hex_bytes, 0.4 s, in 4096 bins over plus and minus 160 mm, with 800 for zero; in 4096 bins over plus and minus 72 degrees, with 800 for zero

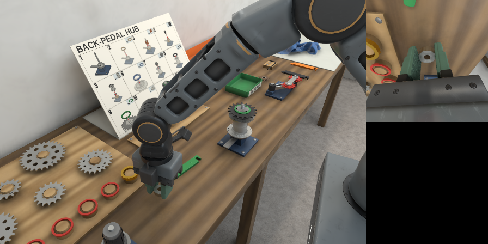R -61 502 430, 0 100 0, 90 0 -43, 27. Camera 548, -1 59 81, 100 2 0

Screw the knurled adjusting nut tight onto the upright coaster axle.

AE894A5677F980A696C41
